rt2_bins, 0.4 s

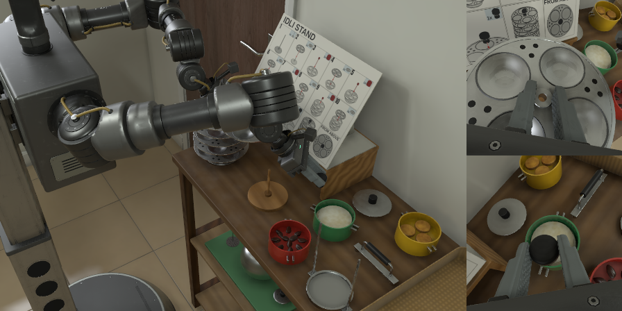R 587 -404 1044, 53 -47 -70, -66 -75 0, 30. L 528 -161 1102, 64 -43 -64, -56 -83 1, 19. Base. Camera -102 -1129 1962, 38 65 -65, 86 -51 0

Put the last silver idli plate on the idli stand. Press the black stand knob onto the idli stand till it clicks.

0 130 197 168 128 129 181 254 123 200 142 129 128 156 255 128 128 128
